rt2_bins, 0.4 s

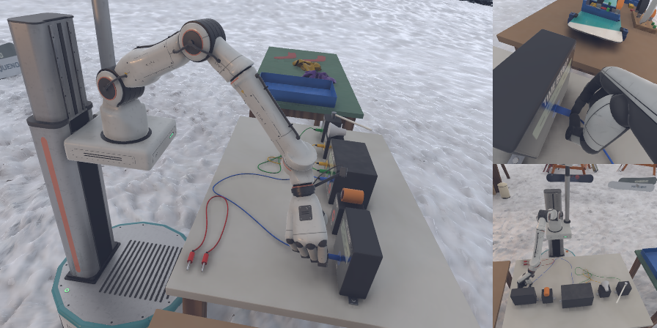R 761 -303 37, 38 8 -92, -5 -99 -11, 0, tips 24 56 155, 26 77 158, 10 64 89, -15 62 79, -32 60 72. Base. Camera 567 -987 716, -6 86 -51, 99 12 8

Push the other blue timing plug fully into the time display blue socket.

0 128 128 128 128 128 128 240 127 113 131 126 146 131 128 127 137 128 125 136 129 126 136 128 128 128
